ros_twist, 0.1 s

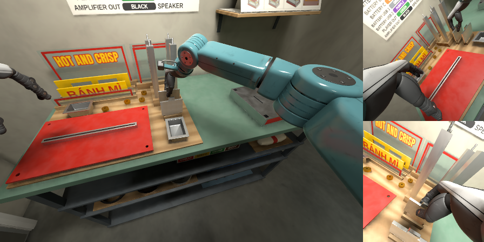R 686 58 102, -7 25 -97, 96 27 0, 1, tips 15 36 124, 20 52 125, 3 53 124. L 442 358 212, 0 0 -100, -100 0 0, 96, tips 15 12 123, 21 -106 124, 4 -106 125. Base. Head 0 45. Camera 214 0 402, 71 0 -70, 0 -100 0

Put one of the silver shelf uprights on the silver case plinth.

right_twist: {linear: {x: -0.008, y: -0.063, z: 0.108}, angular: {x: -0.20, y: -0.17, z: -0.38}}
right_gripper: {position: 0.000}
right_thumb: {thumb_x: 0.000, thumb_y: 0.000, thumb_z: 0.000}
right_index: {index_x: 0.000, index_y: 0.000, index_z: 0.000}
right_middle: {middle_x: 0.000, middle_y: 0.000, middle_z: 0.000}
left_twist: {linear: {x: 0.000, y: 0.000, z: 0.000}, angular: {x: 0.00, y: 0.00, z: 0.00}}
left_gripper: {position: 0.096}
left_thumb: {thumb_x: 0.000, thumb_y: 0.000, thumb_z: 0.000}
left_index: {index_x: 0.000, index_y: 0.000, index_z: 0.000}
left_middle: {middle_x: 0.000, middle_y: 0.000, middle_z: 0.000}
cmd_vel: {linear: {x: 0.000, y: 0.000}, angular: {z: 0.00}}
head: {pan: 0.00, tilt: 0.00}
